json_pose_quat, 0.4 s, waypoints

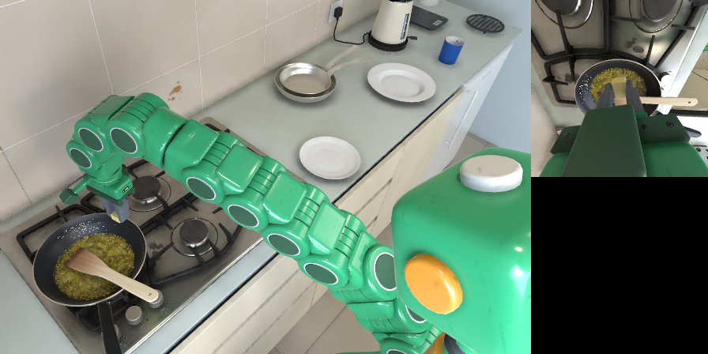R 407 671 1078, 0 0 -100, -51 -86 0, 24. Camera -216 387 1866, 68 -6 -73, -3 -100 5
{"arm": {"position": [0.407, 0.671, 1.078], "rotation": [0.002, -0.965, 0.262, 0.000], "gripper": 0.024}}

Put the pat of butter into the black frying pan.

{"arm": {"position": [0.385, 0.709, 1.065], "rotation": [0.006, -0.954, 0.300, 0.001], "gripper": 0.023}}
